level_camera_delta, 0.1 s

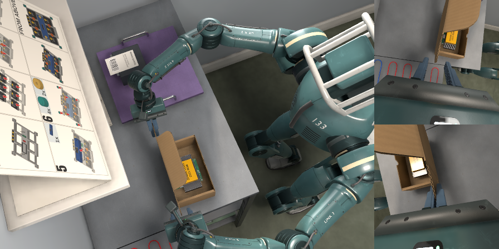R -170 1337 514, 14 85 -50, -96 0 -27, 2. L -74 1279 221, -17 85 50, 95 0 31, 40. Base. Camera 2301, -4 93 37, 100 4 0

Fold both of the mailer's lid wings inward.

R500499500500500500498 L501517508500497503480 B500500500
